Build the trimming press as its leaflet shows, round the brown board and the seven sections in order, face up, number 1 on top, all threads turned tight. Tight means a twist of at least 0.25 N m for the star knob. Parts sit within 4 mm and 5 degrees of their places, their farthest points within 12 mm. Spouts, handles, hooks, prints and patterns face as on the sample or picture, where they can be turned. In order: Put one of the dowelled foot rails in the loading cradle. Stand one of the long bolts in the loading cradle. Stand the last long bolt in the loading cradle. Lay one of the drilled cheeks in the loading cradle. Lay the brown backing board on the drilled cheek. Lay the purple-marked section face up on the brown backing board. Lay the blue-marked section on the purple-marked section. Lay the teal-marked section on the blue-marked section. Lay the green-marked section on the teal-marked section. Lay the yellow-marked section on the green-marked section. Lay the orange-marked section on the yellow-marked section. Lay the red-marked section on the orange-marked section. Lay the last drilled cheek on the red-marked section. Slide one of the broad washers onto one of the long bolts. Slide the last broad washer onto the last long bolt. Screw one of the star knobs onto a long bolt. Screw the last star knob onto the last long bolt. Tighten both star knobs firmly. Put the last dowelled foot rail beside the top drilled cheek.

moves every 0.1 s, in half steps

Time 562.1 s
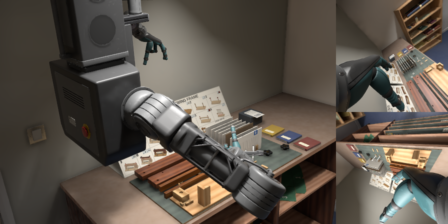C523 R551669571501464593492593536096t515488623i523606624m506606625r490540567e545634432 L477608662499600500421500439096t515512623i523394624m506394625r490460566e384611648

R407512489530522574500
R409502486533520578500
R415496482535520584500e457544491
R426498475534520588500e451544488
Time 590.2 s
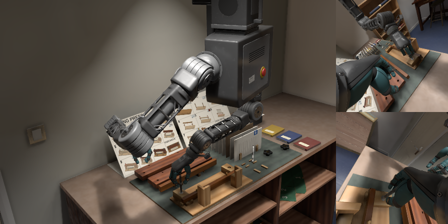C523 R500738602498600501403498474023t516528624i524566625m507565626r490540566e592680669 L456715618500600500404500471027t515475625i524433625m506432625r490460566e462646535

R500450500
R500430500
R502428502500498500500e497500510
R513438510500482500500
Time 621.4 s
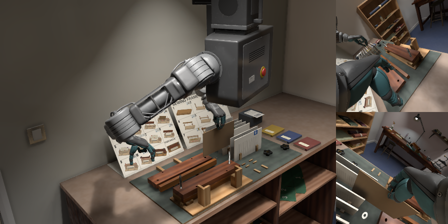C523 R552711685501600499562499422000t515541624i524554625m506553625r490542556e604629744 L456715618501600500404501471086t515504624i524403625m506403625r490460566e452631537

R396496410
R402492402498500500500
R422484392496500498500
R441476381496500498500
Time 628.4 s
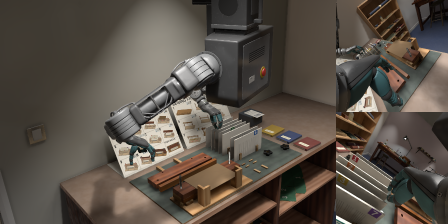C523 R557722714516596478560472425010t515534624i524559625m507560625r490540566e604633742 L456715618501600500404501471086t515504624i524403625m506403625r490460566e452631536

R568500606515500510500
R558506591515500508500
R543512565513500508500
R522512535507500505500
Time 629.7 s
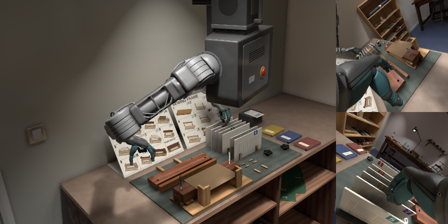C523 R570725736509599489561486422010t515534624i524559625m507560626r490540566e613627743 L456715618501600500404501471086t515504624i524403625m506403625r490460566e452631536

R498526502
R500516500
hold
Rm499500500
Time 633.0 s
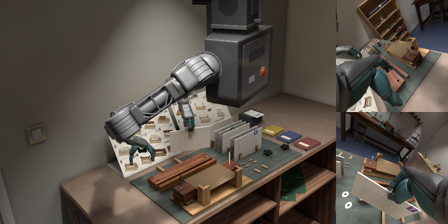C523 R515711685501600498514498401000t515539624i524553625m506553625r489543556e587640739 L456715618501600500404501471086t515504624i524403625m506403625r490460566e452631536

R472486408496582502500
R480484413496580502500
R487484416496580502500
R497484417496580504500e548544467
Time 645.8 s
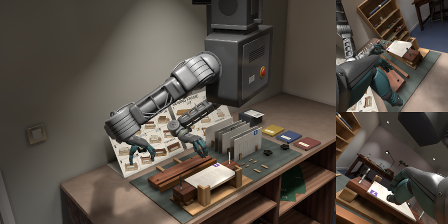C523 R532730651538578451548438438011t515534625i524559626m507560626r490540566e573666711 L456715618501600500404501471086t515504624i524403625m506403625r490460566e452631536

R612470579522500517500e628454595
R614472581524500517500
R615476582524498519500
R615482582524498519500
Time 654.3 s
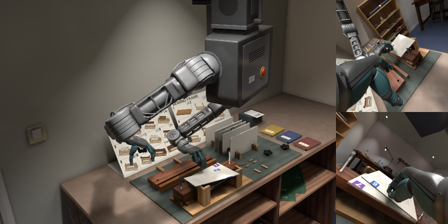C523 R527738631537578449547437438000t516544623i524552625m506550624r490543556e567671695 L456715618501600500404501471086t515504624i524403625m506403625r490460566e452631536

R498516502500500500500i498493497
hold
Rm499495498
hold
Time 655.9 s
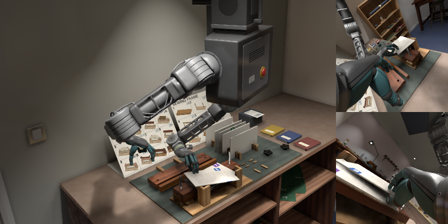C523 R516737621520569430532428438022t515528625i524566626m506566626r490540566e566673687 L456715618501600500404501471086t515504624i524403625m506403625r490460566e452631536

R528502499
R531502508e530504522
R533500512
R535500514
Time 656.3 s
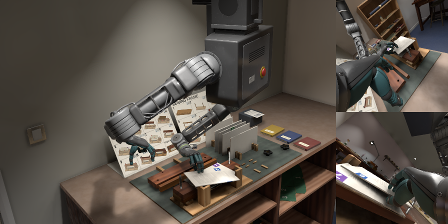C523 R523737622520569431532428438022t515529625i524566625m506566626r490540566e572674690 L456715618501600500404501471086t515504624i524403625m506403625r490460566e452631536

R535500512t500499500
R531500512
R531500512
R529500511
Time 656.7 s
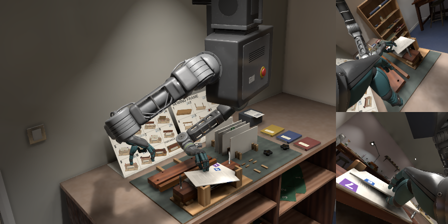C523 R529737625520569431532428438022t515528624i524566625m506566626r490540566e579675694 L456715618501600500404501471086t515504624i524403625m506403625r490460566e452631536

R517500508
hold
hold
hold
Rt500505500i500494500m500494500
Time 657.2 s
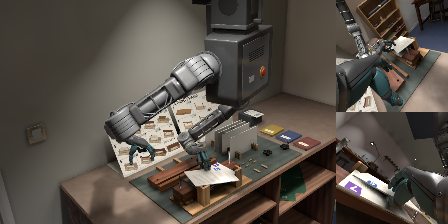C523 R531737625520569431532428438022t515528624i524566625m506566626r490540566e581675695 L456715618501600500404501471086t515504624i524403625m506403625r490460566e452631536

hold
Rt500505500i499494500m500494500
Rt500499500i499494500m500494500
Ri500494500m500499499
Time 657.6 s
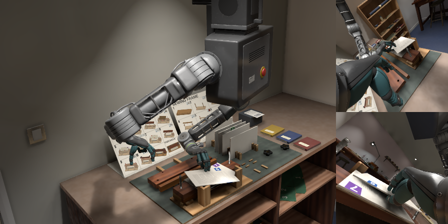C523 R531737625520569431532428438013t515531625i524558626m506560627r490540566e581675695 L456715618501600500404501471086t515504624i524403625m506403625r490460566e452631536

Ri500494500
Rt500503500i500495500m500498499
Rt500510498i499497499m500495499
Rt501516495i498495496m500492497r500500497
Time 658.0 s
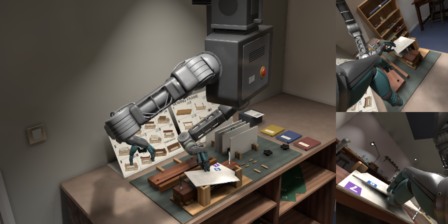C523 R531737625520569430532428438011t515530625i524555627m506557625r490540566e581675695 L456715618501600500404501471086t515504624i524403625m506403625r490460566e452631536

Rt502520493i498492495m499491496
R502498500i499493497r500500497
R504484498502500504500i499495498r500500497
R506464499504500504500 L502502500
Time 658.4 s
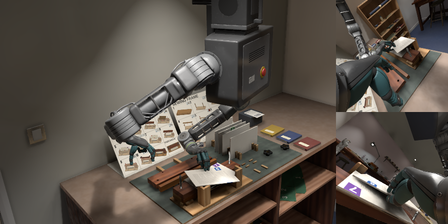C523 R531736625520569430533428439007t515533624i523553624m506557625r490540562e582675696 L456715618501600500404501471086t515504624i524403625m506403625r490460566e452631536

R507448495506500503500t501517495m500490496r500500497 L518508504
R505438493506500499500 L539520509
R506428487507498495500t501512496i499494498m500490495r500501497e517490528 L569542516500498500500
R504422482509496493500 L590560522500496500500
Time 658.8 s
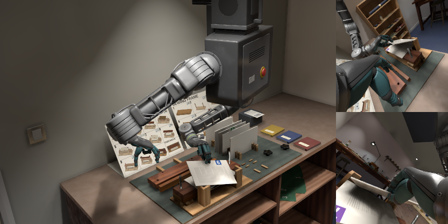C523 R532724624520572433533431436001t515538623i523552624m507555625r490540559e587673701 L463720620501600500405501470086t515504624i524403625m506403625r490460566e453634537

R503414474513492493500i499493498m499491496r500501498 L608566526500492500500
R505412470517488494500 L615564529500486502500
R510412463526484499500 L620556528500482502500e520542518
R515420459538478506500t500511497i498492497r500501499 L621546530502478500500e520540518
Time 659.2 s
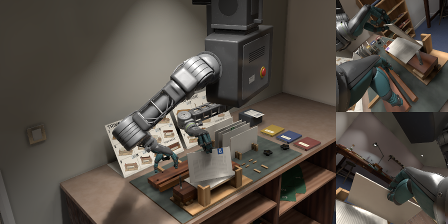C523 R533709620527577442535436431000t516538623i524552625m506553624r490541557e584671704 L483731624500600500407500463086t515504624i524403625m506403625r490460566e457643541

R523438458545474513500 L621536530502476500500
R529460461546474517500 L616526527500474500500
R532480467540480517500 L588518520500478500500
R527494473530486516500 L555514512500484500500
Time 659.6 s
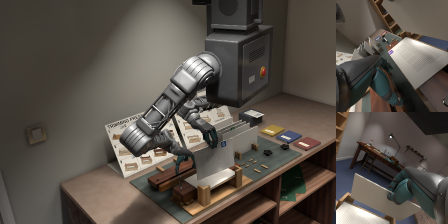C523 R539698612524594477554467423000t516538623i524552625m506553624r490542556e572669704 L509738631500600500415500447086t515504624i524403625m506403625r490460566e462651544

R516500484517492510500 L523510507500490500500
R507500493 L510506503
hold
hold
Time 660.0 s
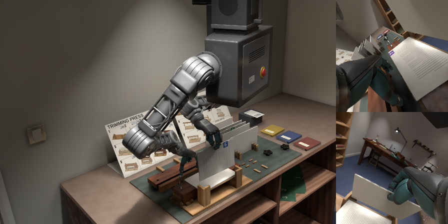C523 R541698610520597485558476422000t516538623i524552625m506553624r490542556e569669703 L512740631500600499418500443086t515504624i524403625m506403625r490460566e464653545

hold
hold
R500500500 L505504493
L510508485502498498500
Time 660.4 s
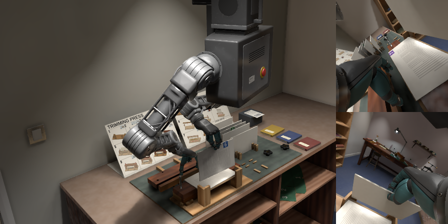C523 R541698610521597485558476422000t516538623i524552625m506553624r490542556e569669703 L512740631500600500418500443086t515504624i524403625m506403625r490460566e464653544

L512508481
R500500500502498500500 L508504485
L507500491
R500500500500500500500 L507500491
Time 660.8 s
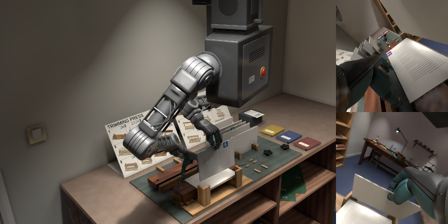C523 R541698610521597486559476423000t516538623i524552625m506553624r490542556e569669702 L514741628501600501418501443086t515504624i524403625m506403625r490460566e464653542

L507500493
hold
hold
hold
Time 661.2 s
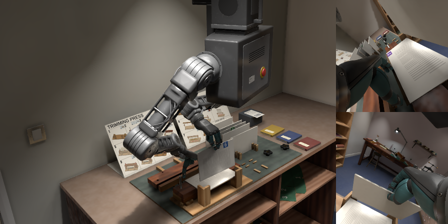C523 R541698610521597485559476423000t516538623i524552625m506553624r490542556e569669703 L515741627501600501418501443086t515504624i524403625m506403625r490460566e465653541

R508512503 L500500498
R514522504 L502500496
R512528503
R506524503
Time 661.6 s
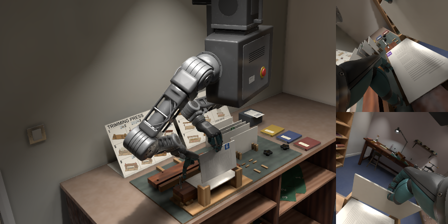C523 R543701611521597485559476423000t516538623i524552625m506553624r490542556e571669703 L515741627501600501418501443086t515504624i523403625m506403625r490460566e465653541

R504518504
R507512505
R504514502
R500518498
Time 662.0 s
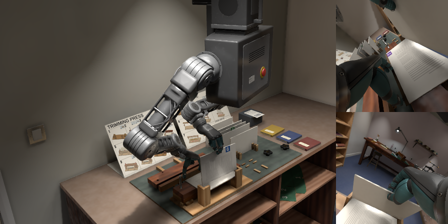C523 R544705612521597485559476423000t515538623i524552625m506553624r490542556e573670704 L515741627501600501418501443086t515504624i523403625m506403625r490460566e465653541

R496514498
hold
Li501500500
R500500500
R500502500 L498498502
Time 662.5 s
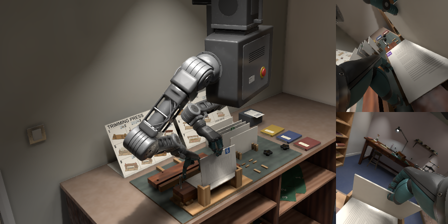C523 R543707611521597485559476423000t516538623i524552625m506553624r490542556e573670703 L515741627501600501418501442086t515504624i523403625m506403625r490460566e465653541

R494512497499498494500 L490490513
R490520497495496487500 L479478524500502500500
R483524508484496482500 L463470524500506500500
R479526522472500483500 L448466514500512500500
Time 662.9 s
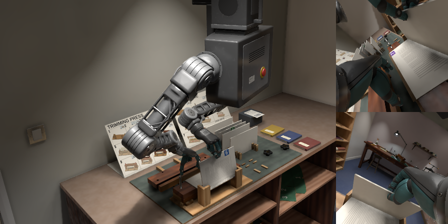C523 R542710611526595484559471424000t516538623i524552625m506553624r490542556e572671701 L512738630501600500418501443086t515504624i524403625m506403625r490460566e463651543

R474528537469502486500 L424458499500518500500
R469530545473502491500 L399448486500524500500
R464538552480502496500 L384444477500524500500
R466548552488504501500 L381444470500522500500
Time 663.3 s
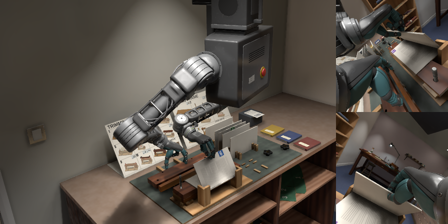C523 R535716619534586463554450432000t515537624i524551625m506552624r490542556e573671702 L493728628501600501410501457086t515504624i524403625m506403625r490460566e456642541

R470556547492504501500 L381446466500520500500
R475560539494502499500 L381450466498518500500
R478564532494500497500 L385458467498514500500
R481564526494500497500t501515494m499496498r500501500 L391466467
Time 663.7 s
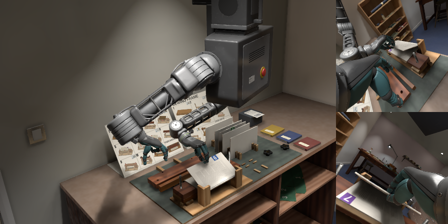C523 R530727627534584457552445435002t515534625i523550624m506552623r490542556e570671700 L468717621501600500405501469086t515504624i524403625m506403625r490460566e453634537

R486560519496500498500 L419482473
R491552511496500498500i499497498m500497499 L448498482
R495536506 L477504491
R500522504500500500500
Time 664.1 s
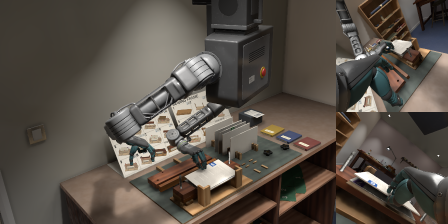C523 R527737630537581454550441437007t515530625i524551624m506553623r490543556e566671695 L456716617501600500405501469086t515504624i524403625m506403625r490460566e452631536

R502512502
Rt502521493i498494498m499494498 L502502500
hold
hold
R500502498
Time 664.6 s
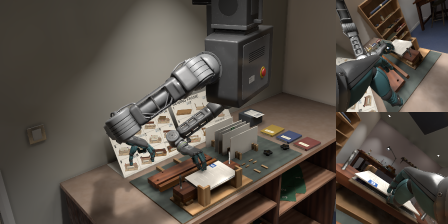C523 R527739630537580454550441437008t514530625i523552625m506554624r490543556e565671694 L456716617501600500405501469086t515504624i524403625m506403625r490460566e452631536

hold
Rt501511497i499497499m500497499
Rt499500500i500500499m500499500
R500502498506500505500t500498500i500502500m500502500
R502502498511500509500t500496500i500504500m500504500
R502504498517500512500t500493500i501512501m500509501r500499502
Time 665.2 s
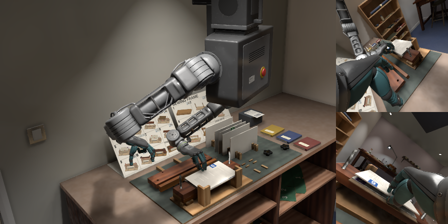C523 R527739630535583456552444435011t515530625i523554625m506556624r490543556e566671695 L456716617501600500405501469086t515504624i524403625m506403625r490460566e452631536

R502502500520500514500t500493500i501513501m500510501r500498506e513494526
R502502500520500516500t501493500m500507501r500497507
R500502502519500514500i500503500r500498506
R500502500513500510500i500499500m501500500r500499504
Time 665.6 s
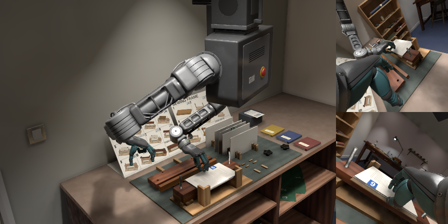C523 R527739630527590467557457430023t515528624i524567626m506565625r490540562e568670699 L456716617501600500405501469086t515504624i524403625m506403625r490460566e452631536

Rr500500503
R500502500502500502500t500494501
R500500498t500502500
Rt500505500
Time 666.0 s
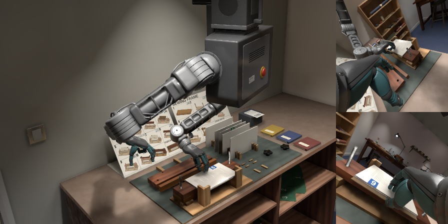C523 R527740630524593471558462428027t515523624i524565626m507565625r490540566e569670700 L456716617501600500405501469086t515504624i524403625m506403625r490460566e452631536

R497490506t500506500i500494500m500496500
R488478515t500505500
R487470529t500505500m500496500
R495472544t500504500m500497500
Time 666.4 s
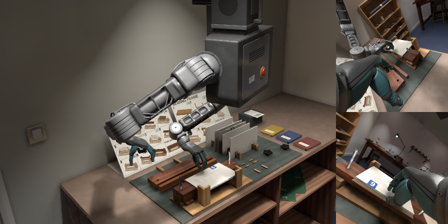C523 R526736633524593471558462428015t515530624i524560626m507561625r490540566e569669702 L456716617501600500405501469086t515504624i524403625m506403625r490460566e452631536

R511474566t500502500m499500500
R524476593t500504499i499497499m500498499
R533476615502500500500t499500500i500499500m500500501
R538478623t500506498i500497499m500497499r500500499e554462573
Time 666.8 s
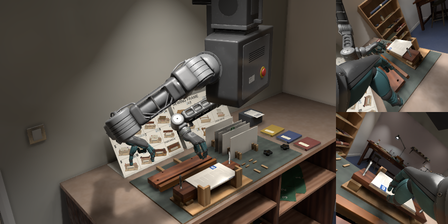C523 R528732648524593471558463428010t515534624i523558625m506559625r490540566e576665713 L456716617501600500405501469086t515504624i524403625m506403625r490460566e452631536

R540478621504500502500t501512496i499495498m499495498r500500497e555458569
R540480623506500505500t500500501i500502500m500501500r500500501e557456563
R544482622507500505500m500502501r500500501e560454557 L500500500500502500500
R544482624509500505500
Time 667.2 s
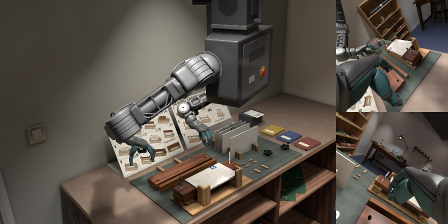C523 R537728673521594474559466426004t515538623i523557624m506558624r490540565e588656727 L456716617501600500405501469086t515504624i524403625m506403625r490460566e452631536

R544482624509500507500
R544484622511500507500t500499500
R544486622511500507500
R544486622513500510500
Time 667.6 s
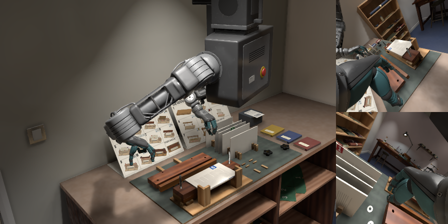C523 R547724701515597481560476424010t515534625i524559625m506559625r490540566e600646735 L456716617501600500405501470086t515504624i524403625m506403625r490460566e452631536

R546488622513500510500
R546490622513498510500
R545492620515498510500
R545496618517500512500
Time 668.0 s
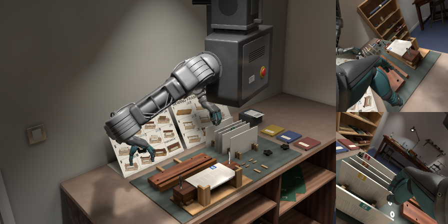C523 R555722727508599490562487423010t515534625i524559625m506559625r490540566e610636739 L456716617501600500405501470086t515504624i524403625m506403625r490460566e452631536

R539502599517500512500
R528506572513500510500e521470508
R516508538509500507500
R506506519
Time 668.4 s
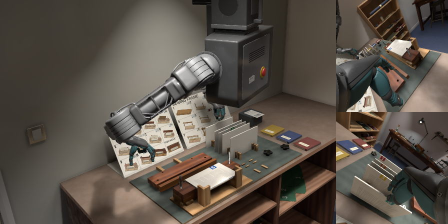C523 R561722743501600499562499422010t515534625i524559625m506559625r490540566e615630741 L456716617501600500405501470086t515504624i524403625m506403625r490460566e452631536

hold
hold
hold
R504516498
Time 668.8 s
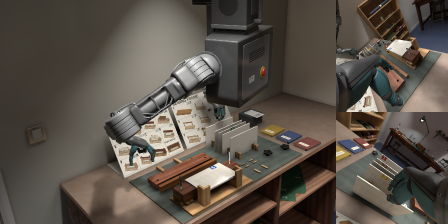C523 R562723743501600500562499422010t515534625i524559625m506559625r490540566e615630741 L456716617501600500405501470086t515504624i524403625m506403625r490460566e452631536

R506532497
R506538497
R500530500
R500516500
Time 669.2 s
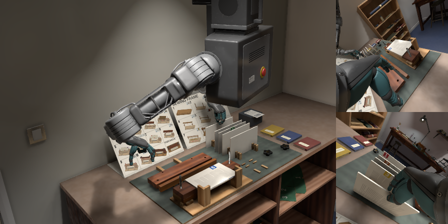C523 R562729743501600500562499422010t515534625i524559625m506559625r490540566e614633740 L456716617501600500405501470086t515504624i524403625m506403625r490460566e452631536

R500506500
hold
hold
Rt500506500i500496501m500496501
hold
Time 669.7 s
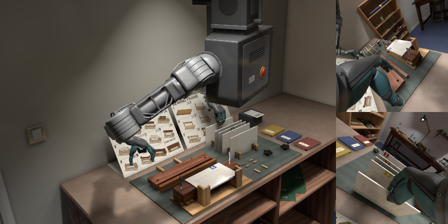C523 R562730743501600500562499422008t515535625i524559626m506558625r490540566e614633740 L456716617501600500405501470086t515504624i524403625m506403625r490460566e452631536

Rt500506500i500494500m500495500
Rt500504499i500494499m500496499
Rt501507497i499496498m500496498
Rt501514495i498494497m500495497r500500497
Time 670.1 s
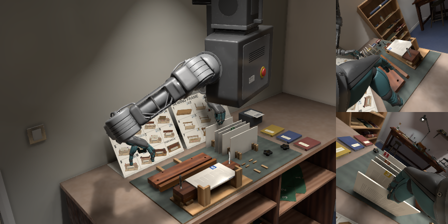C523 R562730743501600500562499422001t515538625i524554626m506555626r490540566e614633740 L456716617501600500405501470086t515504624i524403625m506403625r490460566e452631536

R500496500t502518493i498493497m499493496
R500480500r500500497
R500460500i498491497m499492496r500500497
R500440500m500492496
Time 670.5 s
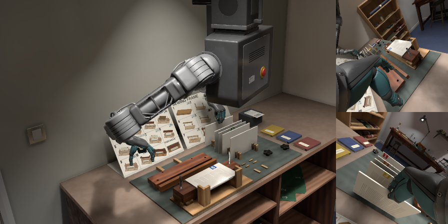C523 R562728743501600500562499422000t515541624i524555626m505554625r490540562e615631740 L456716617501600500405501470086t515504624i524403625m506403625r490460566e452631536

R496430498r500500497
R487438490
R472456479r500501497
R447480456
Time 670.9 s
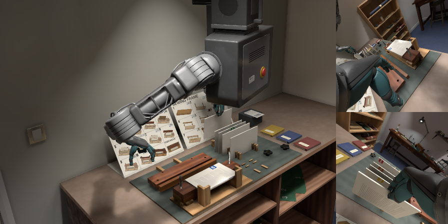C523 R560714741501600500562500422000t515540624i523554626m506554625r490540559e618626742 L456716617501600500405501470086t515504624i524403625m506403625r490460566e452631536

R420494439
R402500424r500501499
R394500420
R391500417e413546490
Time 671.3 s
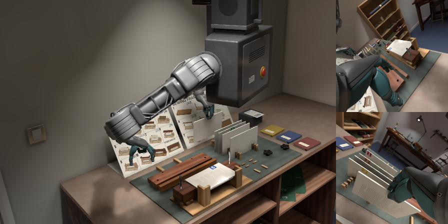C523 R542714727501600500562500422000t515540624i523554626m506554625r490542557e605636741 L456716617501600500405501470086t515504624i524403625m506403625r490460566e452631536

R391498415500502500500r500501499
R393498417500506500500
R397500414500514500500
R408496407498540502500
